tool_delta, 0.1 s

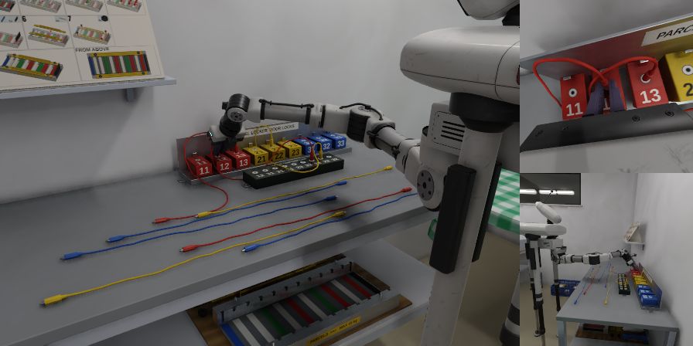R -138 427 1312, -34 76 55, 85 1 52, 11. Base. Camera 511, 0 36 93, 100 0 0

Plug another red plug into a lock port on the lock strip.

R503500498500500500515
